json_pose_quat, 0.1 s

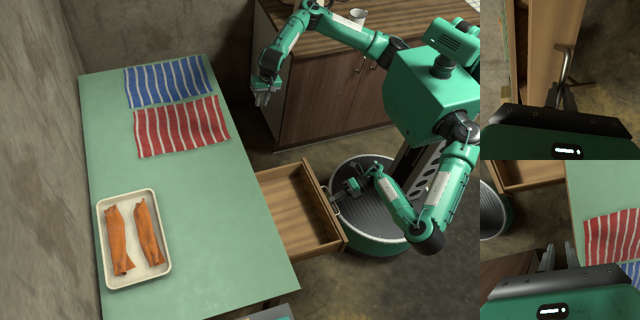R 686 -193 994, 14 2 -99, 99 -2 14, 23. L 480 176 721, 86 1 -51, -51 -1 -86, 12. Base. Camera 1138 868 2139, -20 -57 -80, -95 30 2
{"right": {"position": [0.686, -0.193, 0.994], "rotation": [0.042, 0.713, 0.698, 0.058], "gripper": 0.023}, "left": {"position": [0.480, 0.176, 0.721], "rotation": [0.353, -0.618, 0.609, -0.349], "gripper": 0.012}, "base": [0.000, 0.000, 0.000]}

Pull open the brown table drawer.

{"right": {"position": [0.686, -0.193, 0.995]}, "left": {"position": [0.465, 0.174, 0.722], "rotation": [0.349, -0.620, 0.609, -0.350], "gripper": 0.006}}
